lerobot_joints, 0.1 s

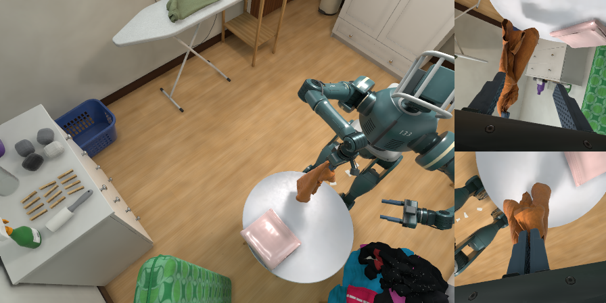R joints 116 22 -90 91 -66 99 0, 433 -57 1132, 1 0 -100, 94 -34 1, 3. L joints -27 54 28 134 108 -60 -48, 340 222 990, 39 -82 -43, 90 43 0, 66. Torso joints 382. Base. Camera 1094 -39 2134, -34 -33 -88, -73 68 2
{"right_j1.pos": 115.8, "right_j2.pos": 22.4, "right_j3.pos": -90.2, "right_j4.pos": 91.0, "right_j5.pos": -66.3, "right_j6.pos": 98.7, "right_j7.pos": 0.3, "right_grip.pos": 3, "left_j1.pos": -27.1, "left_j2.pos": 53.9, "left_j3.pos": 27.7, "left_j4.pos": 133.8, "left_j5.pos": 107.9, "left_j6.pos": -59.7, "left_j7.pos": -47.6, "left_grip.pos": 60, "t1.pos": 382.3, "forward.pos": 0.0, "left.pos": 0.0, "turn_left.pos": 0.0}

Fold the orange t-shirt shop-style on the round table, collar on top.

{"right_j1.pos": 115.8, "right_j2.pos": 22.4, "right_j3.pos": -90.2, "right_j4.pos": 90.9, "right_j5.pos": -66.3, "right_j6.pos": 98.8, "right_j7.pos": 0.3, "right_grip.pos": 0, "left_j1.pos": -27.1, "left_j2.pos": 53.9, "left_j3.pos": 27.7, "left_j4.pos": 133.8, "left_j5.pos": 107.9, "left_j6.pos": -59.7, "left_j7.pos": -47.6, "left_grip.pos": 60, "t1.pos": 382.3, "forward.pos": -0.3, "left.pos": -0.1, "turn_left.pos": 0.0}
